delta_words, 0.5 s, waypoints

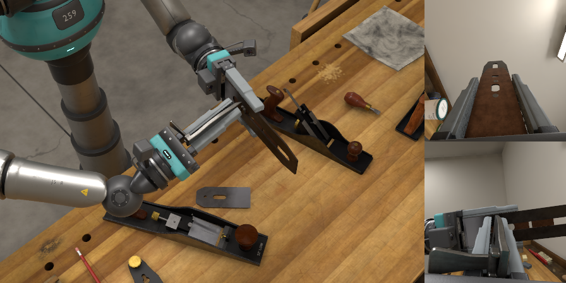R 5 666 574, 79 -30 53, 60 20 -78, 11. L 46 677 565, 47 -3 -88, 3 -100 5, 52. Camera 1080, -3 79 61, 100 4 0

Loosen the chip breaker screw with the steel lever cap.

R right 6 up 1 near 1 tipaway 0 close 11 L left 1 tipaway 0 close 10
